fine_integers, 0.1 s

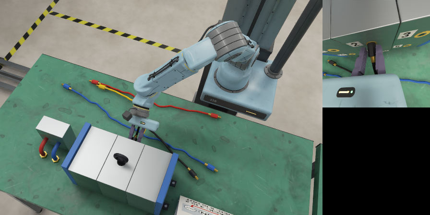R 571 -292 131, 83 1 -55, 1 -100 -1, 22. Base. Camera 965 -98 1069, -51 -13 -85, -34 94 6
57074,-29193,13101,-27564,-115,-14819,2164,0,0,0

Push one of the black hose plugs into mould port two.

57031,-29150,13118,-27572,-102,-14802,2962,-2,-19,1
